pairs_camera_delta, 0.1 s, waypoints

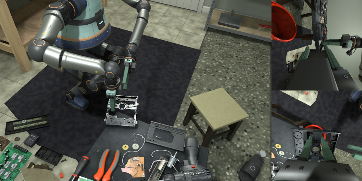R -108 72 1045, -4 68 73, 8 -73 68, 30. L -58 -31 1149, -15 89 -42, -2 -43 -90, 52. Camera 865, 4 -69 -73

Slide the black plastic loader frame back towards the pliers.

R: position x=-18 y=+29 z=-27 rotation rx=-0.3 ry=-6.9 rz=-7.4 grip=-30 | L: position x=+2 y=-29 z=-8 rotation rx=+5.2 ry=+1.3 rz=+1.3
